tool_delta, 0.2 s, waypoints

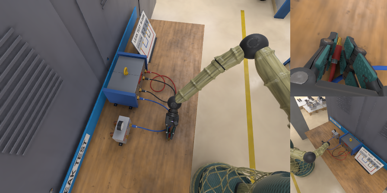R 102 1036 229, -12 72 -68, -99 0 17, 17. Base. Camera 1066, -5 89 45, 100 6 0

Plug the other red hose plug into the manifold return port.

R542495499501500500483 B500500500
